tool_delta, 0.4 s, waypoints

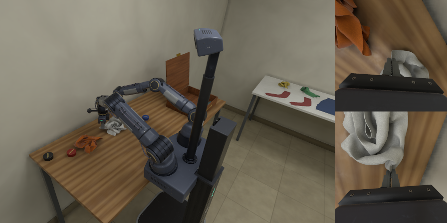R -297 951 1322, -7 100 6, -91 -9 40, 3. L -370 949 1163, -6 100 3, -13 -4 99, 2. Base. Camera 1006, 6 55 83, 99 -11 0

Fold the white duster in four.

R486480472493498479497 L493494473495505513498 B500500500
